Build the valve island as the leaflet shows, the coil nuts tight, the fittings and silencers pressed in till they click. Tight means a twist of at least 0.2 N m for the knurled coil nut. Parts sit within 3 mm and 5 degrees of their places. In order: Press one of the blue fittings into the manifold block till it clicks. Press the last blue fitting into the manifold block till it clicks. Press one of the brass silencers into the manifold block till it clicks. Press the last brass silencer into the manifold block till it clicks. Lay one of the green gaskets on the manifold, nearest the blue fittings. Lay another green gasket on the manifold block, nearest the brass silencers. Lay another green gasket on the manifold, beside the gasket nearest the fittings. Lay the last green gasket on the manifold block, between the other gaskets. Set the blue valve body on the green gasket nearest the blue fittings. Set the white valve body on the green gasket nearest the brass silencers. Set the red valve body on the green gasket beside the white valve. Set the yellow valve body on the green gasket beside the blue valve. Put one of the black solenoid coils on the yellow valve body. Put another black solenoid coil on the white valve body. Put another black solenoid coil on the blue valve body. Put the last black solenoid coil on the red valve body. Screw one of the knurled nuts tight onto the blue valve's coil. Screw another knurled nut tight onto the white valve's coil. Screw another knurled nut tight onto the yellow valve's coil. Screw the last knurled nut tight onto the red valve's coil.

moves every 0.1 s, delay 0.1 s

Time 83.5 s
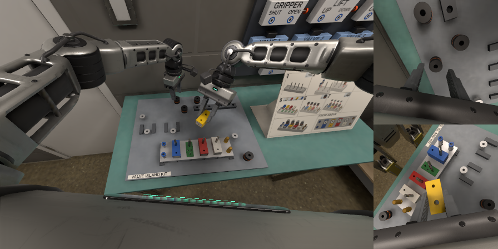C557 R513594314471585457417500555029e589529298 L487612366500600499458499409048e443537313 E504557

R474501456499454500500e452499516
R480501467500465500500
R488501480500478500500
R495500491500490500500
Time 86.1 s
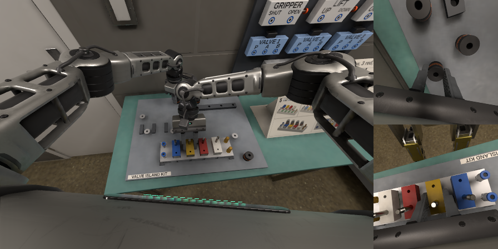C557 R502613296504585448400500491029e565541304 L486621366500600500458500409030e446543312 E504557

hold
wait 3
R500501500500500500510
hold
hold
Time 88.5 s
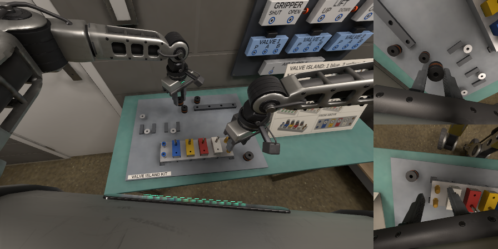C557 R544601293502600495410499456048e608523285 L493597339500600501424501435030e429527312 E504557

R540522494502489501500 L515493435499529500500
R528521496500493500500 L515499436499529500500
R516517498500496499500 L514501441499527500500
R507510499 L511502453499521500500
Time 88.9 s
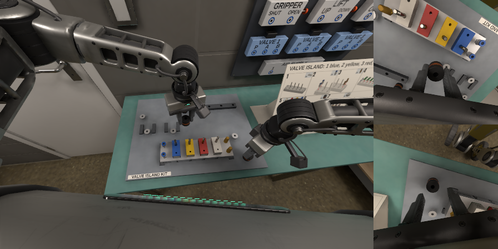C557 R559611291500600500418500443048e621527267 L500594309500600501403500477030e429523312 E504557

R502505500 L508503468499515500500
L504502483500508500500
L502502494
hold
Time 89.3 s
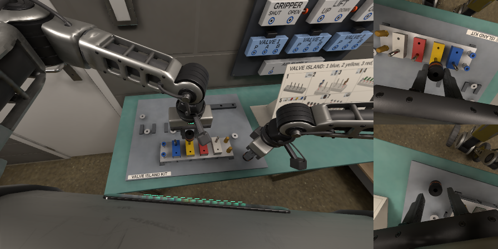C557 R560612291500600500418500442048e621528267 L502595300500600500400500491030e433524313 E504557

hold
hold
R500501500 L500501500
R500504500 L499503500
R500510500 L499505500
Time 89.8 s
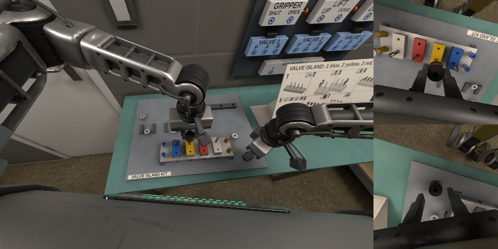C557 R560613291500600500418500443048e621528267 L502596300500600500400500491030e433524313 E504557

R501514500 L500506500
R501516499 L500509500
R500516499 L500512500
R500511500 L500514500
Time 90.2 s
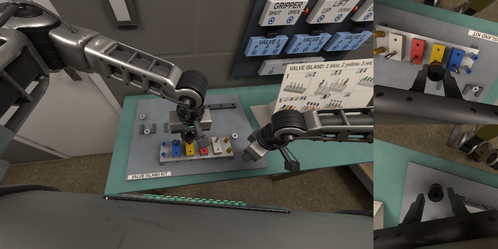C557 R560619291500600500418500443048e620530268 L502600300500600500400500491030e433526313 E504557

R500506500 L500516500
L500515500e504506500
R500501500500500500460 L500512500e504504500
R500500501500500500460 L500508500
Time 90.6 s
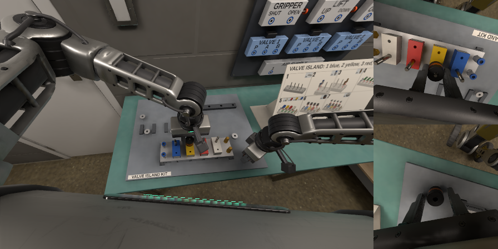C557 R560622291500600500418500443048e620532269 L502606300500600500400500491030e434530313 E504557

R500500500500500500464 L500505500
L500502500
hold
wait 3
L500501500499500500511
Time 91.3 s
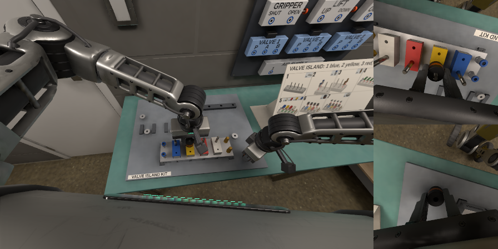C557 R560622291500600500418500443031e620532269 L502608300500600500400500491030e435530313 E504557

hold
L500501500500500500500
L500500500
L500495500
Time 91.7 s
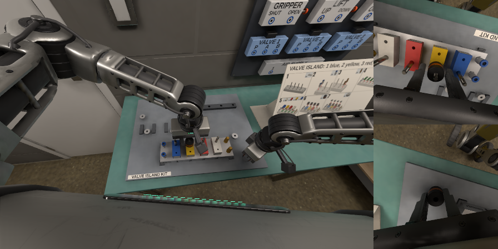C557 R560622291500600500418500443031e620532269 L502608300500600500400500491041e435531313 E504557

L500487500
L500484501
L500486502
R500497500 L499490510
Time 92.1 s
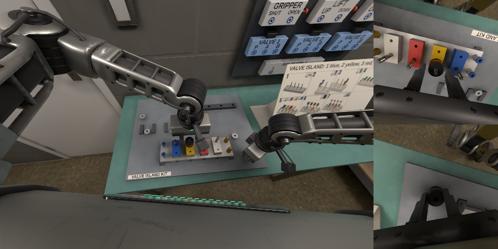C557 R560622291500600500418500443031e620532269 L502602300500600500400500491041e434527313 E504557

R500492500 L497495524
R496481502500502500500 L496499539500500500506
R489469504500505500500 L495501551
R477460508500511500500e492484516 L494503559
